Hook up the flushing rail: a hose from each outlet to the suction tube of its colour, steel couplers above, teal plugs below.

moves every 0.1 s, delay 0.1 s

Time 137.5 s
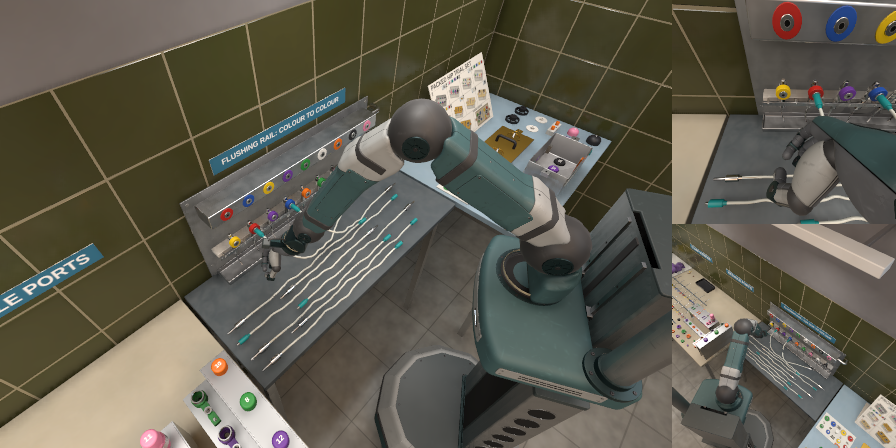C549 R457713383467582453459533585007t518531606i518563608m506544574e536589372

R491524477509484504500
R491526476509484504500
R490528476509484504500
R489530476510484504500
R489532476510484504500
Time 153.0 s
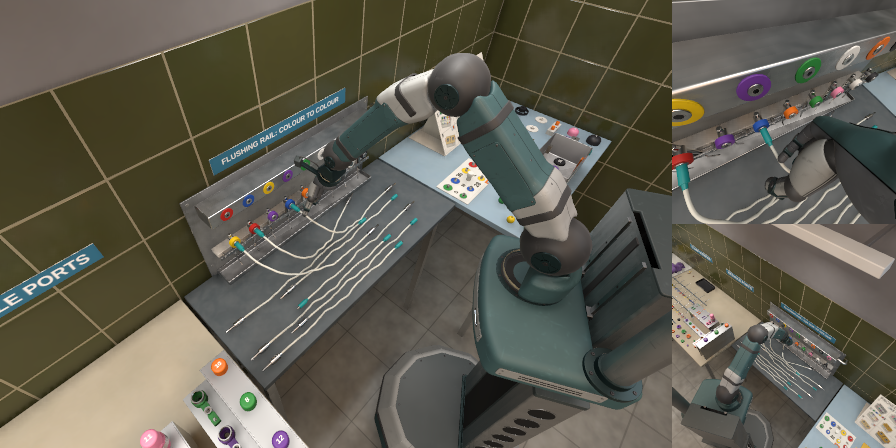C549 R485699435459582460508547588013t515527625i515565626m506543574e554579392

R534510537511485497500t500503500i500498500m500500501
R534511537511485496500t501511497i502489496m500500499
R534512537511485495500t499498501i499505501m500500501
R533512536511485495500i499505501
R533513535511486494500
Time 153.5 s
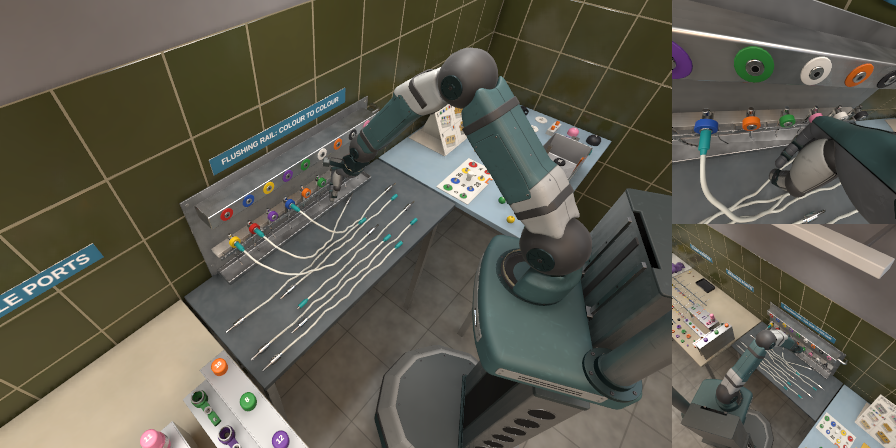C549 R502705455475592468485529595001t515535623i516558624m506543574e560581402

R532514534511486494500
R532515534511486494500
R531516533511486493500
R531516532511486492500
R531517531512486492500
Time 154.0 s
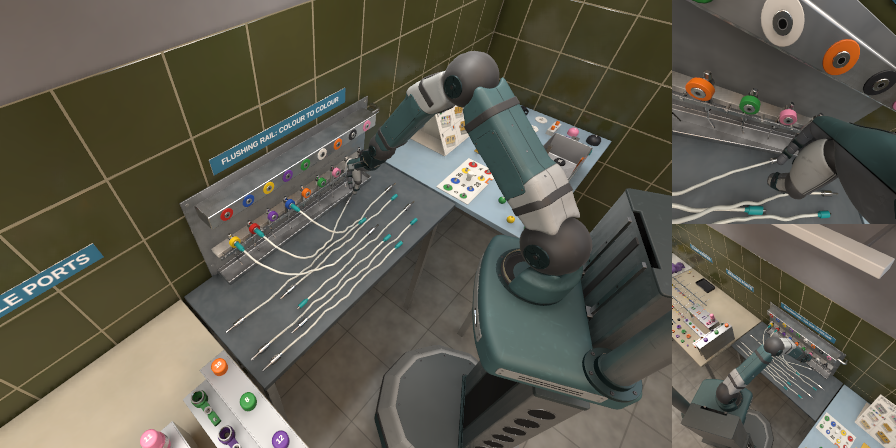C549 R519713473493598483463513592007t515531624i516562625m506543574e566587411

R530517530512487492500
R530518530511487491500
R530519529511487491500
R529520528511487491500
R529519528511488490500
